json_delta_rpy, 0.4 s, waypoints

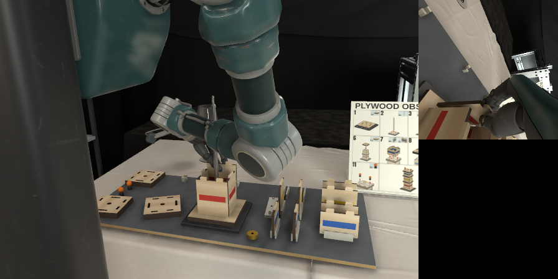R 521 -3 147, 2 -50 -87, 100 -7 6, 1, tips 15 37 124, 24 53 126, 6 55 125, -10 43 56, -22 42 51. Base. Camera -337 -289 498, 90 33 -29, 33 -94 -5

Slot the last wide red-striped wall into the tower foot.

{"arm": {"position": {"x": -2.2, "y": 0.1, "z": -2.6}, "rotation": {"roll": 0.0, "pitch": 0.1, "yaw": 0.0}, "grip": 0.00, "thumb": {"thumb_x": 2.6, "thumb_y": 12.8, "thumb_z": -4.1}, "index": {"index_x": -1.9, "index_y": -7.7, "index_z": -2.8}, "middle": {"middle_x": 0.0, "middle_y": -4.8, "middle_z": -2.6}, "ring": {"ring_x": 0.2, "ring_y": -0.5, "ring_z": 0.1}, "little": {"little_x": 0.8, "little_y": -1.0, "little_z": 0.7}}, "base": {"forward": 0.1, "left": 0.1, "turn_left": 0.0}}
